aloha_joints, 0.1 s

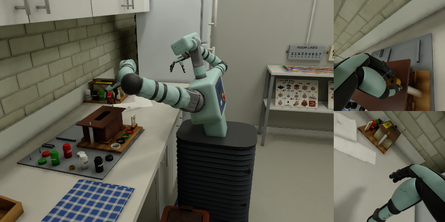R joints -30 83 88 134 137 -111 70, 327 -393 193, 0 0 -100, 100 0 0, 81, tips 13 -10 103, 18 89 104, 3 90 105. L joints 121 74 -83 116 127 -129 155, 521 234 163, 0 0 -100, -70 -71 0, 13, tips 14 -26 104, 20 -52 106, 5 -52 105. Torso joints 146. Base. Camera -150 1392 640, 28 -88 -38, -95 -30 -1
[2.115, 1.296, -1.447, 2.025, 2.210, -2.258, 2.708, 0.16, 0.014, -0.026, 0.104, 0.020, -0.052, 0.106, 0.005, -0.052, 0.105, -0.525, 1.445, 1.533, 2.331, 2.391, -1.946, 1.217, 1.00, 0.013, -0.010, 0.103, 0.018, 0.089, 0.104, 0.003, 0.090, 0.105, 0.146, 0.000, 0.000, 0.000]

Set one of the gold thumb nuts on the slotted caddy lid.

[2.116, 1.291, -1.450, 2.021, 2.216, -2.256, 2.711, 0.00, 0.016, -0.044, 0.097, 0.018, -0.042, 0.103, 0.005, -0.043, 0.101, -0.524, 1.444, 1.533, 2.331, 2.391, -1.946, 1.217, 1.00, 0.013, -0.010, 0.103, 0.018, 0.089, 0.104, 0.003, 0.090, 0.105, 0.146, 0.000, 0.000, 0.000]
